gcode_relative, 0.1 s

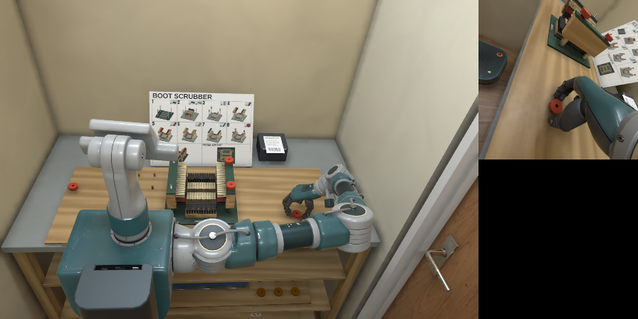R 425 -486 30, 0 0 -100, 34 94 0, 42, tips 15 18 125, 24 75 126, 6 75 125, -10 40 66, -21 39 59. Base. Camera -424 -153 996, 76 -9 -64, -6 -100 7

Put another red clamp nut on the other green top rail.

G91 G1 X0.0 Y0.0 Z0.0 A0.0 B0.0 C0.0 S34.7
M100 (thumb) 0.0 4.5 0.0
M100 (index) 0.0 -4.5 0.0
M100 (middle) 0.0 -4.0 0.0
